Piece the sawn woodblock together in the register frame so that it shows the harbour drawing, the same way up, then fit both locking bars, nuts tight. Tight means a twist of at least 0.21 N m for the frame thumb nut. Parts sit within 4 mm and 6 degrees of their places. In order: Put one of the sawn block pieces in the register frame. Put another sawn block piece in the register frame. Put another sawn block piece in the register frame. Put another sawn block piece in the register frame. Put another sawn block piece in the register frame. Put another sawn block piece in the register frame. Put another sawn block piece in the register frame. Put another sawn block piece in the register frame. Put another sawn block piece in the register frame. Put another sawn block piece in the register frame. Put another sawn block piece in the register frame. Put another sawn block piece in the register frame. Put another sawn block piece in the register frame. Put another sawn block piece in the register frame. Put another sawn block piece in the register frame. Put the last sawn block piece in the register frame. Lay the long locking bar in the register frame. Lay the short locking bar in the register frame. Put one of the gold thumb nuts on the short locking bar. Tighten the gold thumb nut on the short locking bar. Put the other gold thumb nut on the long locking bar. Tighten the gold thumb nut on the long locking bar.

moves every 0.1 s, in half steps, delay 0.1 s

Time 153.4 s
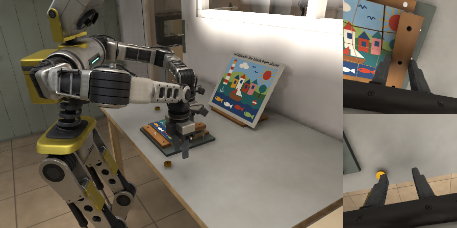C525 R501634451500600500551500414045e463553395 L509637500500600500550500413034e486580569

hold
L502500496
L503500492
L505502489502500500500
L507502491
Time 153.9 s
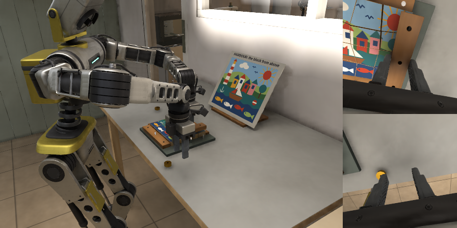C525 R501634451500600500551500414045e463553395 L509637499500600500550500413034e486580568

L505502491
L505502491
L505502489
L505502489
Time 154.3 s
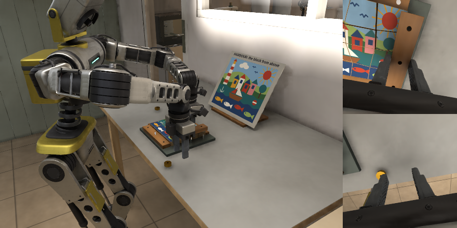C525 R501634451500600500551500414045e463553395 L510638497500600501550500413034e486580565

L505502489
L505504491
L505506491
L504508496
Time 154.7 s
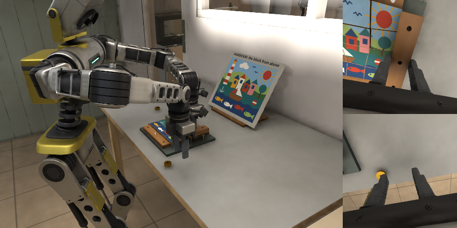C525 R501634451500600500551500414045e463553395 L511639495500600501550500413034e487580563

L500510500
L500510500
L500510500
L500512500
